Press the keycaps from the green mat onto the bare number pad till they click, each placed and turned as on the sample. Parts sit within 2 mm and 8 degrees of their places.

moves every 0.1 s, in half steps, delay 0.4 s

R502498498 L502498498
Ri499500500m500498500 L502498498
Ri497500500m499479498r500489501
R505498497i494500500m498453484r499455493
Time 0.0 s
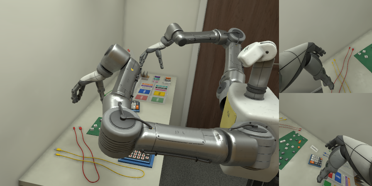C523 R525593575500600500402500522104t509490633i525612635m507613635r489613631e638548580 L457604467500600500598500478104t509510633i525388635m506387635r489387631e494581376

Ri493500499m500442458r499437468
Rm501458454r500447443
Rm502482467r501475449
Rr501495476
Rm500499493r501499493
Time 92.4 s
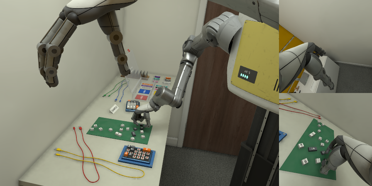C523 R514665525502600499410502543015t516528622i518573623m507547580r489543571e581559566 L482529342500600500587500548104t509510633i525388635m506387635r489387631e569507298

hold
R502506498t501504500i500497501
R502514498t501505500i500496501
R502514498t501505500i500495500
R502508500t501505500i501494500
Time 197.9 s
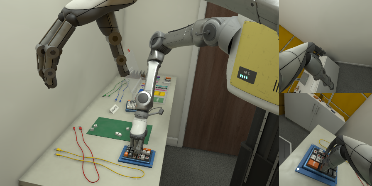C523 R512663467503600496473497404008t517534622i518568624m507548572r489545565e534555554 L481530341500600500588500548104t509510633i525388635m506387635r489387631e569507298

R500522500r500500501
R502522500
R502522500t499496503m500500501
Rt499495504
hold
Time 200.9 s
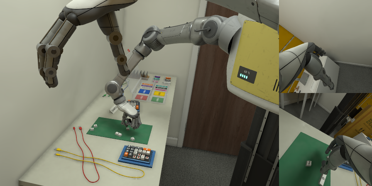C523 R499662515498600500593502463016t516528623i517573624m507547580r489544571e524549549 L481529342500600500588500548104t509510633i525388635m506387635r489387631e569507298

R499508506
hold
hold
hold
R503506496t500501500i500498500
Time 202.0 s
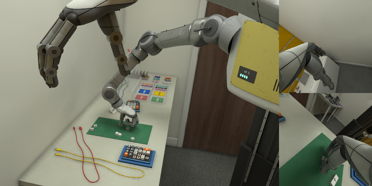C523 R496669525499600500600501495013t516530623i518571624m507547580r489544571e520554544 L481529342500600500587500548104t509510633i525388635m506387635r489387631e569507298

Rt500502499i500498499
Rt501504498i501495497m500500499r500500499
Rt501505497i501494496m500500497r500500497
hold
Rt501506498m500500497r500500497
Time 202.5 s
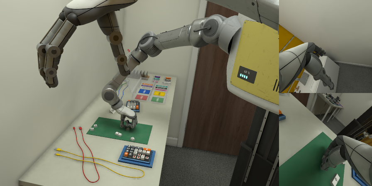C523 R496670525499600500600501496002t517538623i519564625m507547580r489544571e520555544 L481529342500600500588500548104t509510633i525388635m506387635r489387631e569507298

Rt501507498m500500497r500500497
Rt501508498i501494498m500500497r500500497
Rt501508498m500500497r500500497
Rt501508498m500500497r500501497
hold
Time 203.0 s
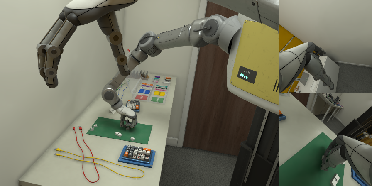C523 R496670525499600500600501496001t518537622i519563623m507547577r489544568e520555544 L481529342500600500587500548104t509510633i525388635m506387635r489387631e569507298

R502496500m500500497r500501497
R504488501
R504478499t501507497i501493497m500500497r500501498
R505466493500508500500
R506460487500520500500t501507497m500501498r500501499
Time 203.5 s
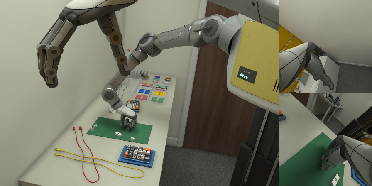C523 R496670525499600500600501496001t518538623i519563624m507547572r489544564e520555544 L481529342500600500587500548104t509510633i525388635m506387635r489387631e569507298

R509460477500538500500
R513466465500554502500
R516478460498564500500
R516490456498568500500
R519498454498570500500
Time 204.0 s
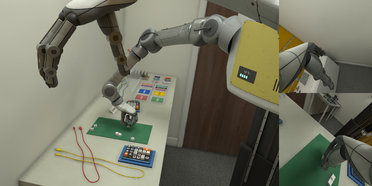C523 R496664524499600501599501489001t518538622i519563624m507548568r489546561e521550546 L481529342500600500588500548104t509510633i525388635m506387635r489387631e569507298

R518500456498570502500
R516498456498570502500
R516498456500570500500
R516498456500570500500
R518500456498570502500
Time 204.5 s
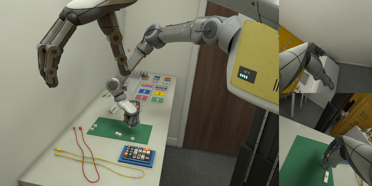C523 R500659514499600502579502438001t518538622i519563624m507548568r489546560e527546552 L481529342500600500587500548104t509510633i525388635m506387635r489387631e569507298

R518500456498570502500
R518498456500570502500
R517498454500570502500
R517498454500570502500
R518500456500568502500
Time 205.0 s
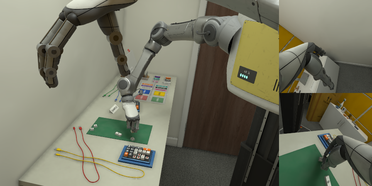C523 R503660502500600502527502404001t518538622i519563624m507548568r489546560e536543558 L481529342500600500587500548104t509510633i525388635m506387635r489387631e569507298

R518498456499568504500
R518500456499570504500
R516498456500570502500
R517498454500570502500
R519500454502570502500
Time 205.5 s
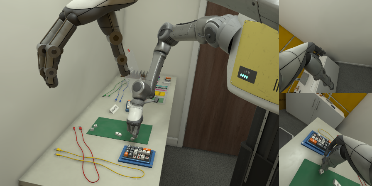C523 R507659492502600502472503404001t518538622i519563624m507548568r489546560e545545562 L481529342500600500587500548104t509510633i525388635m506387635r489387631e569507298

R518500456502570502500
R519498454502570502500e552604461
R519498454500570502500e550610448
R517500454500570500500
R516504456502566500500
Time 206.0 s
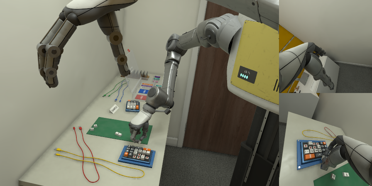C523 R511660480502600501417502444001t518538622i519563624m507548568r489546560e558560562 L481529342500600500587500548104t509510633i525388635m506387635r489387631e569507298

R516508460502560500500
R512510469502546500500
R509510479502530500500
R506506489
R503504496
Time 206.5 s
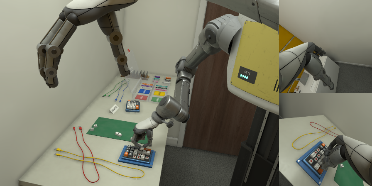C523 R515660469502600499400502502001t518538622i519563624m507548568r489546560e572588548 L481529342500600500588500548104t509510633i525388635m506387635r489387631e569507298

hold
hold
hold
R504502501499506506500
R504506503499510510500e511506491
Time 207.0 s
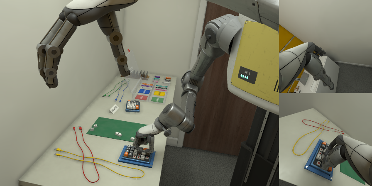C523 R516662464502600499403502526001t518538622i519563624m507548568r489546560e578599537 L481529341500600500588500548104t509510633i525388635m506387635r489387631e569507298

R504508503499508508500
R504508501
R502508500
R502506500
hold
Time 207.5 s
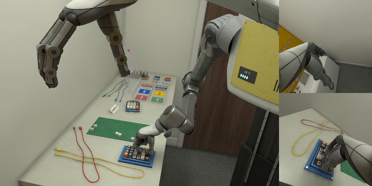C523 R516663464500600499404500528001t518538622i519563624m507548568r489546560e580600536 L481529342500600500588500548104t509510633i525388635m506387635r489387631e569507298

hold
hold
Rt501504499i500496499
R502496498t500499500i500499500
Ri500501500
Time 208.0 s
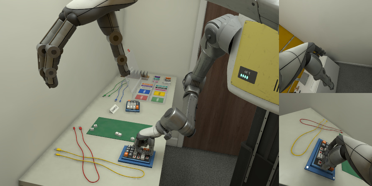C523 R516665464497600499405498531001t518538622i519563624m507548568r489546560e581600536 L481529341500600500587500548104t509510633i525388635m506387635r489387631e569507298

R500494500
R497490504t500498500i500502500
R493488505502500502500t499496500i499504500m500499505r500498504
R487490508507500511500t499494500i499505500m500498508r500497507
R482496510511500520500i499504499m500498508r500498508
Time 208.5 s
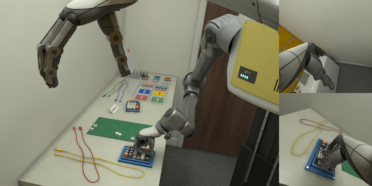C523 R516665464497600499405498531002t518538622i519563624m507548568r489546560e581600536 L481529342500600500588500548104t509510633i525388635m506387635r489387631e569507298

R489502507508500517500m500500507r500499506
R497508504m500501504r500500504
R502514500m500500502
R502520500m500500502
R502522500
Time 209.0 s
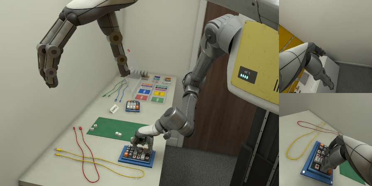C523 R513663466490599503405490530009t517532622i518569624m507546575r489543567e580600535 L481529342500600500587500548104t509510633i525388635m506387635r489387631e569507298

R500524500e493506493
Re491506493
hold
Rt499498504
Rt499497505
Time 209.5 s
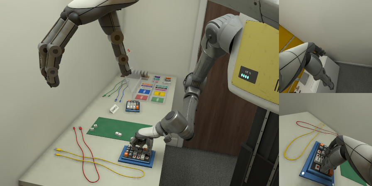C523 R512665467487599503406486530009t517533620i518570624m507546580r489543571e581601535 L482529342500600500588500548104t509510633i525388635m506387635r489387631e569507298

R498516500502502498500t498493505i499503500
R496496501498502486500t498492506i499504501
R491474505494500473500t498491506
R484466510493498479500t498491504i500501500
R475468523497496492500t500499500e468474524
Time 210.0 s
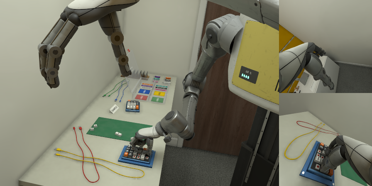C523 R513665467487599503405487530009t517533619i518570623m507547580r489543571e580601535 L482529341500600500588500548104t509510633i525388635m506387635r489387631e569507298

R454482542500494500500t501503497e461464533
R429492559502492502500t501504497e452454540
R413498571500490502500e449446543
R407498576500488500500e448442541
R406498578500488500500e448440537
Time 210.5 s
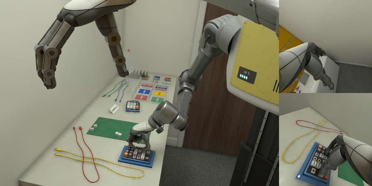C523 R510661468502600499404502529019t515524625i517573624m507547580r489543571e575597539 L481530341501600500587499548104t509510633i525388635m506387635r489387631e569507298

R409496576500488502500e451444530
R409496574500488502500e453450522
R407500576500488502500e452456513
R407508576500490502500e451466505
R409514576500490502500
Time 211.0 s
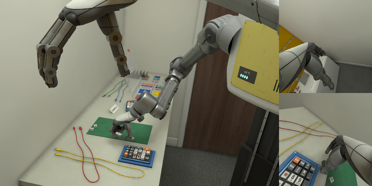C523 R487660487503600500402503520015t516528622i518573624m507547580r489543571e562583550 L481529342500600500588500548104t509510633i525388635m506387635r489387631e569507298

R413518573502490502500
R420518566502490502500
R441518548500492502500
R465518531
R486514514502498500500
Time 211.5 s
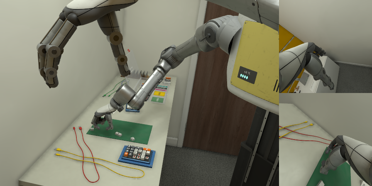C523 R462662507502600499400502510015t516528622i518573624m507547580r489543571e550572553 L481530342500600500587500548104t509510633i525388635m506387635r489387631e569507298

hold
R504502499
R504500499500500502500
hold
hold
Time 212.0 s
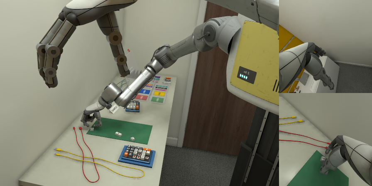C523 R447667518502600500400502504015t516528622i518573624m507547580r489543571e542571550 L481529342500600500587500548104t509510633i525388635m506387635r489387631e569507298

R504506499t500502500i500498500
R504512499t501505500i501495500
R502512498t501505500
R502506498t501505500i501495500
Rt501505500i500495500
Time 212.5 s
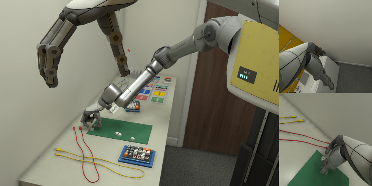C523 R447667518502600500400502503015t516528622i518573624m507547580r489543571e542572550 L481529342500600500587500548104t509510633i525388635m506387635r489387631e569507298

Rt501505500i500495500
Rt501505500i500495500
Rt501505500i501495500
Rt500501500i500499500
Rt500503498i500497498m500500499
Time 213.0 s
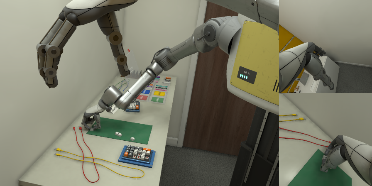C523 R447670518502600500400502503006t517535622i519567624m507547580r489543571e542574548 L481529342500600500587500548104t509510633i525388635m506387635r489387631e569507298

Rt501505498i501495497m500500497r500501497
Rm500500496r500500497
Rt501507498i501494497r500500497
Ri501493497m500500497r500500497
Rt501508498m500500497r500500497
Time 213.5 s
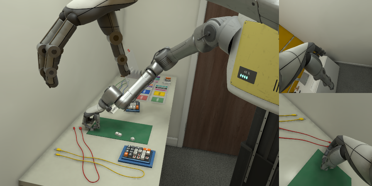C523 R448670518502600500400502503001t518538623i519564624m507547580r489543571e542574548 L481529342500600500587500548104t509510633i525388635m506387635r489387631e569507298

Rm500500497r500500497
Rt501508497m500500497r500501497
R502494500
R502486500t501507497m500500497r500501497
R504476499500498500500
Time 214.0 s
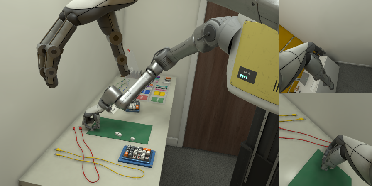C523 R448670518502600500400502503001t518538623i519563624m507547575r489544566e542574548 L481529342500600500588500548104t509510633i525388635m506387635r489387631e569507298

R516466488500492500500m500501497r500501498
R530460476500484500500
R554460457500468500500e508450529
R577466440500456500500e512448530
R593480428500448500500
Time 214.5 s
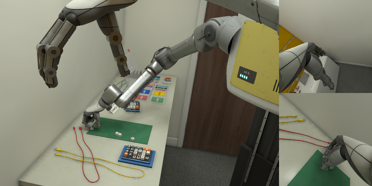C523 R448668518502600500400502503000t518539623i519564624m507547570r489545562e542572550 L481529342500600500587500548104t509510633i525388635m506387635r489387631e569507298

R600492421498444498500
R600498421498442498500
R600500421498442498500
R600500421498442498500
R600498419498442500500
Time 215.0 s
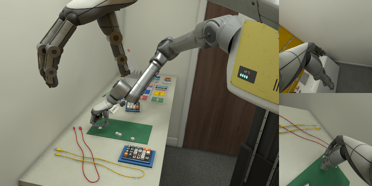C523 R462659506501600501404501473001t518539623i519564624m507548568r489546561e546561557 L481529342500600500587500548104t509510633i525388635m506387635r489387631e569507298

R600498419498440500500
R600500421498442498500
R595498425498444498500
R586500431498448498500
R566506447498462498500
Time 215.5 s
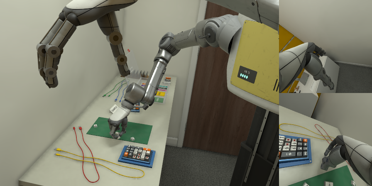C523 R488659486500600502430502429001t518539623i519564624m507548568r489546561e547557559 L481529342500600500587500548104t509510633i525388635m506387635r489387631e569507298

R541512465500476498500
R523512483500488498500
R509508493
hold
hold
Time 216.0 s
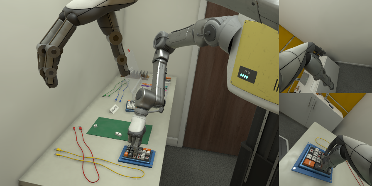C523 R510660468500600502468502405001t518539623i519564624m507548568r489546561e538555556 L481529341500600500587500548104t509510633i525388635m506387635r489387631e569507298

hold
R500502500496504497500
R498506502495506493500
R500506500497506495500
R502506500
